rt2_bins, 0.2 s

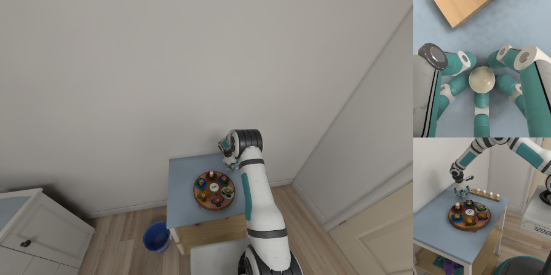R 681 -112 29, 2 -34 -94, -5 94 -34, 33, tips 0 -24 146, 23 -8 147, 15 20 147, -15 20 147, -23 -7 146. Base. Camera 28 176 873, 77 -10 -63, -13 -99 0

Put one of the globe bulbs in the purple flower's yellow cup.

0 128 127 125 156 129 128 201 128 128 128 128 128 128 128 128 128 128 128 128 128 128 128 128 128 128
